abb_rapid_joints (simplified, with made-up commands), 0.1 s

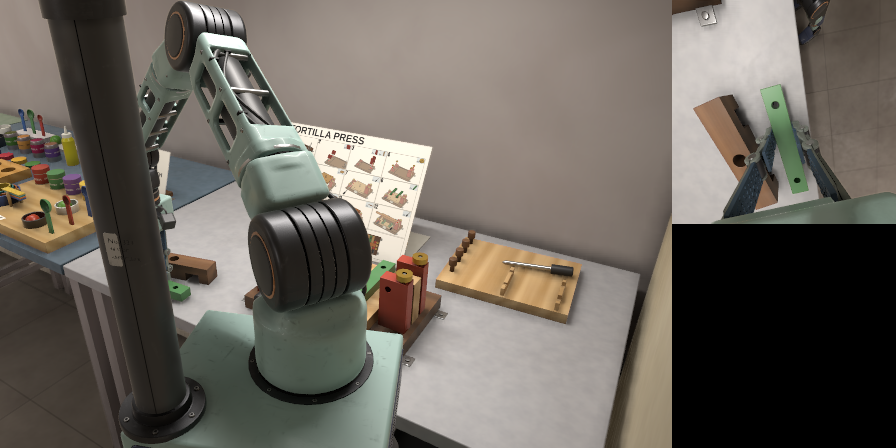R joints -39 55 16 84 -19 44 -14, 406 431 878, 0 0 -100, -97 26 0, 28. Torso joints 432. Base. Camera -458 -131 1500, 87 18 -45, 20 -98 0
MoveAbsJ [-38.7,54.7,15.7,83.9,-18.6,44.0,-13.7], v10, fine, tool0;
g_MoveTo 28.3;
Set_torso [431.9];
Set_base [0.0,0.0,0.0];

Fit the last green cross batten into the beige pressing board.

MoveAbsJ [-37.9,51.2,16.2,85.1,-17.7,46.1,-13.5], v150, fine, tool0;
g_MoveTo 0.0;
